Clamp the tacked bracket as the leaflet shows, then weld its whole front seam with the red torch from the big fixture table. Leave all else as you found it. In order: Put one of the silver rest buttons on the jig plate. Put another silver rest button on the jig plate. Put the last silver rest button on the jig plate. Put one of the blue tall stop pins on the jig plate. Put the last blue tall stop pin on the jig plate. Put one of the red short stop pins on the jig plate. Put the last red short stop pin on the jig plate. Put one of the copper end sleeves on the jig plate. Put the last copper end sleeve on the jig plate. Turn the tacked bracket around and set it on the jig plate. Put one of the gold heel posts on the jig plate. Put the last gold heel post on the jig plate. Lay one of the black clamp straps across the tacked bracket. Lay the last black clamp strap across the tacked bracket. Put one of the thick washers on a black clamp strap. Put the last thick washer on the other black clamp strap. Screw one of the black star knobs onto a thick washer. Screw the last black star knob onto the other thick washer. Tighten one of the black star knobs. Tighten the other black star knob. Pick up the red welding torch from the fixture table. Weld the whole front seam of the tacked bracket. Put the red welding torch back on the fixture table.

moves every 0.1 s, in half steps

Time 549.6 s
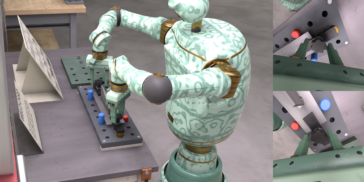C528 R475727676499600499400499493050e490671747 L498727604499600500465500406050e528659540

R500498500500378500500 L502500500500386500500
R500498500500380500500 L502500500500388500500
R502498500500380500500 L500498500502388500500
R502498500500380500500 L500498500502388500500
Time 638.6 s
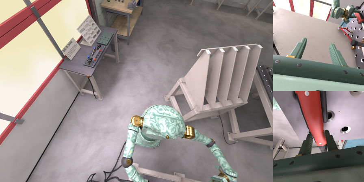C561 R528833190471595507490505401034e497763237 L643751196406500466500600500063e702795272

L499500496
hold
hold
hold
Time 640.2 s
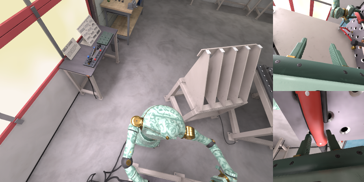C561 R528833189471595508490505401057e497763237 L643751196406500466500600500063e702795272

hold
R500500500
R501496502
R501474502
R498450501
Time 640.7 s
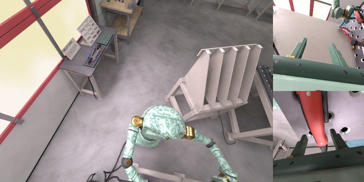C561 R528831189471595508490505401062e496762237 L643751195406500466500600500063e702795272

R498432501
R499424506
R495418519
R491416537
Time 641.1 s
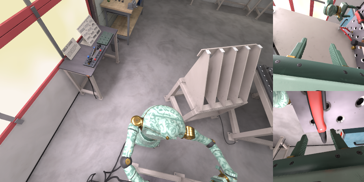C561 R527816191471595507490505401062e494751239 L643751195406500466500600500063e702795272

R485416559
R482418575
R483432569
R488448553e464474525
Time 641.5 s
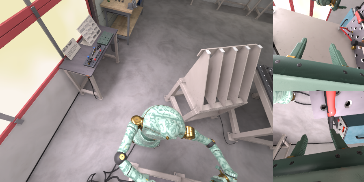C561 R524799204471596507490504401062e484739246 L643751196406500466500600500063e702795272

R492472529e480490513
Re495496504
hold
hold
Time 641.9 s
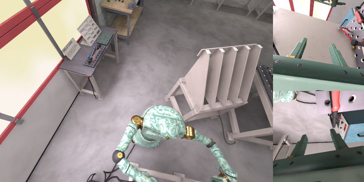C561 R523796208471595507490505401062e481738247 L643751195406500466500600500063e702795272

hold
hold
hold
R500500500
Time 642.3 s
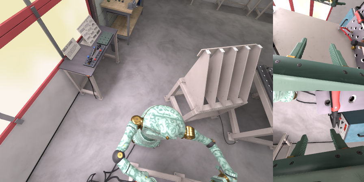C561 R523796208471595508490505401062e481738247 L643751195406500466500600500063e702795272

hold
hold
hold
hold
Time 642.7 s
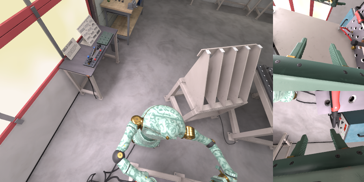C561 R523796208471595508490505401062e481738247 L643751195406500466500600500063e702795272

done
